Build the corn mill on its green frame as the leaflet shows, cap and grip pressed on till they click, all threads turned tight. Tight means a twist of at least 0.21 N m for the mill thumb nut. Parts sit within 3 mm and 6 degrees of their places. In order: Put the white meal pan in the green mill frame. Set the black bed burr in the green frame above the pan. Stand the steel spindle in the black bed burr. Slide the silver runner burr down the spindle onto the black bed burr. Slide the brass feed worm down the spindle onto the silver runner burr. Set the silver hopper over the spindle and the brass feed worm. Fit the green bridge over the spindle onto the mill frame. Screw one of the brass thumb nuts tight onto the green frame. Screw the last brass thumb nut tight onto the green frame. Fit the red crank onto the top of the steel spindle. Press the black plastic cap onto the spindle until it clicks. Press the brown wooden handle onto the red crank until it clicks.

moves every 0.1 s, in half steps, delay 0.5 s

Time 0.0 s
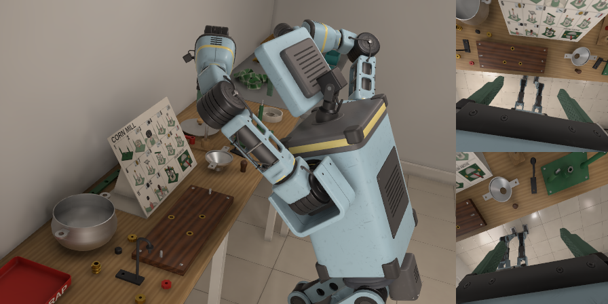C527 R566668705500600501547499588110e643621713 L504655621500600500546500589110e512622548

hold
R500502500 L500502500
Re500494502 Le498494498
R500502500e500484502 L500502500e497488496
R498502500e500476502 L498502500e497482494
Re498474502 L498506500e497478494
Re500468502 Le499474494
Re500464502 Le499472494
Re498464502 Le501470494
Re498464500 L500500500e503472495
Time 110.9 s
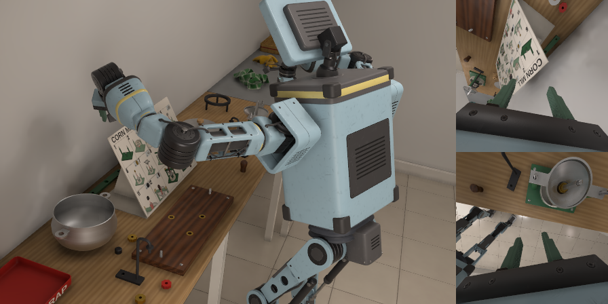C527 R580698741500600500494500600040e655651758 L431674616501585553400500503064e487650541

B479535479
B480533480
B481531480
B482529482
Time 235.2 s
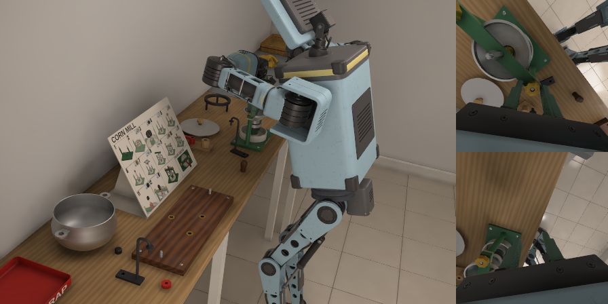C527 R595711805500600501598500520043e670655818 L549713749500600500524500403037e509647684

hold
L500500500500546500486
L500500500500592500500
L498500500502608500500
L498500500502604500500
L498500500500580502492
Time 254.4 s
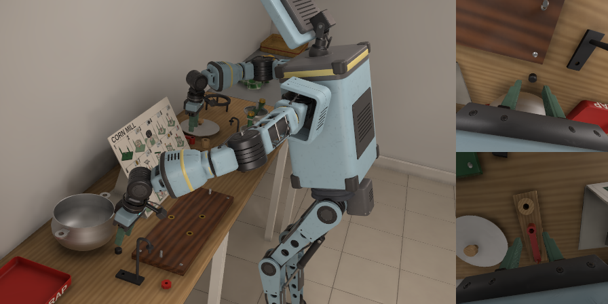C527 R490733739500600500474500403043e558670773 L450739552477597507467499406043e533658559

R500532500e499510496
R500516500e500502500
hold
hold
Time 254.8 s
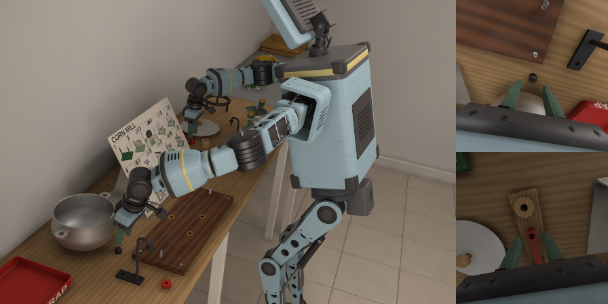C527 R489743739500600500471500404043e558674771 L450739552477597507467499406043e533658559

R500502500
hold
hold
hold
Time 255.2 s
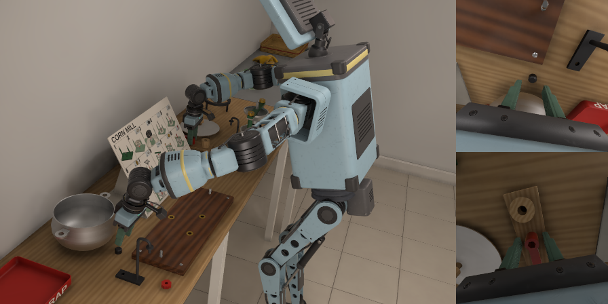C527 R490748739500600500471500404043e558678770 L450739552477597507467499406043e533659559

R500500500498502500460
R500500500500502500460
R500500500500500500467
hold
R500494500
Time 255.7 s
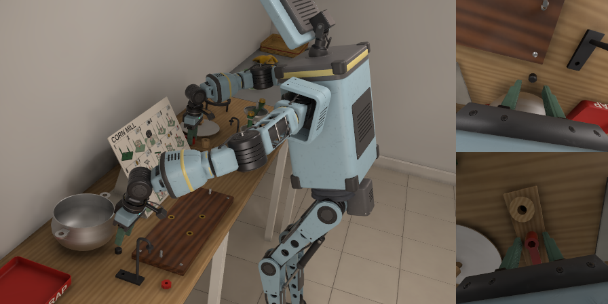C527 R490749739500600500471500404043e558677770 L450739552477597507467499406043e533659559

R500484500
R500470500
R500462500
R507454507500504500500
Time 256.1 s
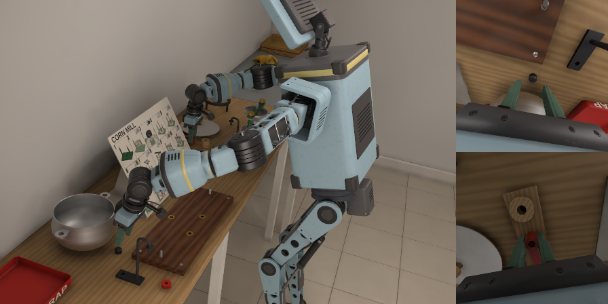C527 R489749739500600500470500405024e558677770 L450739552477597507467499406043e533659559

R519446519500512500500
R534444533500528500500
R549448546500550500500e533474574
R555452551500566500500e539476576
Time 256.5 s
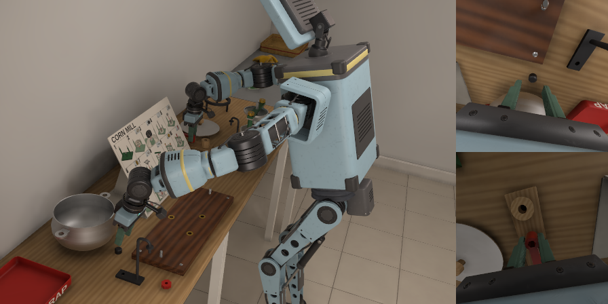C527 R489745739500600500470500405024e558676771 L449739552477597507467499406043e533659559

R555460549500572498500e542484568
R551466546500572498500e540490558
R546466543500572498500e539490552
R545470539500570498500e539490548
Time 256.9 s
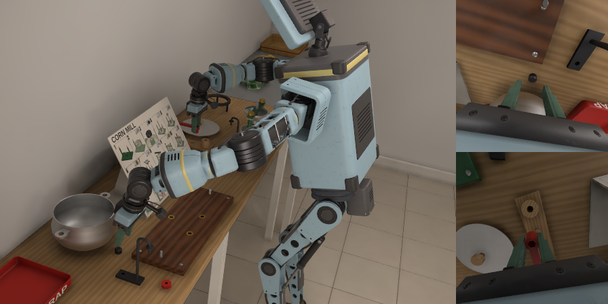C527 R493735743500600500460500408024e561671779 L449739552477597508467500406043e533659559

R547470537500570500500
R548468532500570500500
R550468530500572498500
R551472524500572498500
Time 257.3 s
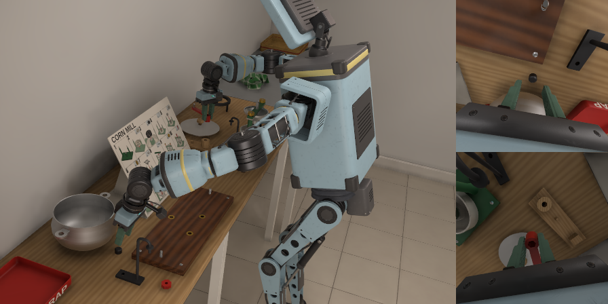C527 R505725754499600500420500439024e570667794 L450739552477597508467500406043e533659559

R552470521500570500500
R554470517500570500500
R555470515500570498500e539484528
R559470510500570498500
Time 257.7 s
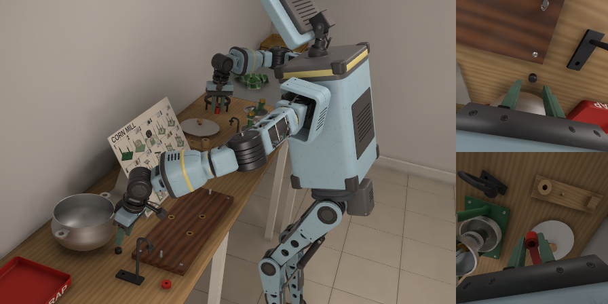C527 R515718761499600500401499488024e579666804 L450739552477597507467499406043e533659559

R562468508502572498500
R566466507502570498500
R570464508500570498500
R570466508500564498500
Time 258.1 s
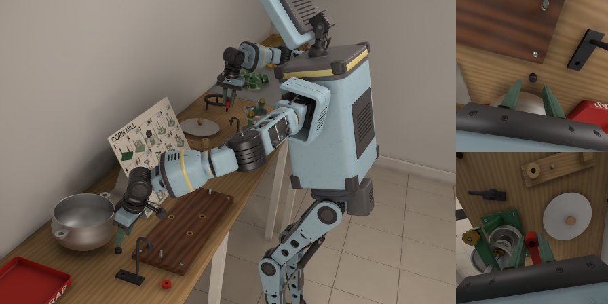C527 R526712766499600500409499540024e588665812 L449739552477597508467500406043e533659559

R564472507500554498500
R554482505500538498500
R539494503500520500500
R525500502500508500500
